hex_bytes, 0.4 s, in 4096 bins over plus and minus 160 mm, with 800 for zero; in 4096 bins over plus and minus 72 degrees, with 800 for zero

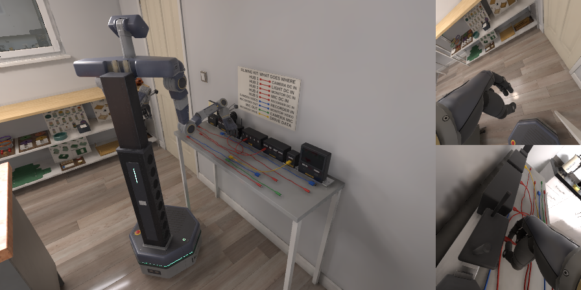R 65 796 1508, 1 100 10, 49 8 -87, 0, tips 17 39 104, 19 58 107, 7 45 62, -10 43 56, -22 42 51. L -568 726 1759, 21 98 -8, 74 -21 -64, 23, tips 15 -28 124, 23 -66 125, 6 -66 125, -10 -40 66, -21 -39 60. Base. Camera 835, -2 49 87, 100 5 0

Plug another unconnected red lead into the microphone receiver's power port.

89D7E58027F383483FFE88008008008008008008008008008008008008008008007F87F97FE800800800C33800800800800800800800800800800800800800800800800800800
